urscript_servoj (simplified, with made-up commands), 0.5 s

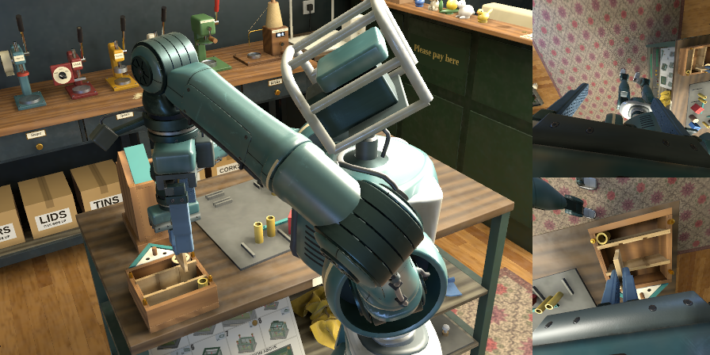R joints 70 60 -71 115 -98 95 -60, 408 -262 149, 0 0 -100, 92 39 0, 7. L joints 163 41 -119 92 -38 112 -133, 328 228 535, 0 0 -100, 0 -100 0, 110. Torso joints 489. Base. Camera 257 877 935, -5 -88 -48, -100 9 -5
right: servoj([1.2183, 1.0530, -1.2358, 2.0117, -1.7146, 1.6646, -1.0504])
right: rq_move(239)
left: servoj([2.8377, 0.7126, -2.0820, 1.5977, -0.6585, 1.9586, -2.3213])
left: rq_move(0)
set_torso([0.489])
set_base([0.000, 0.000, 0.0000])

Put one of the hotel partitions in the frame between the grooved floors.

right: servoj([1.2196, 1.0251, -1.2384, 1.9998, -1.7224, 1.6660, -1.0367])
right: rq_move(255)
set_base([0.000, 0.000, 0.0001])
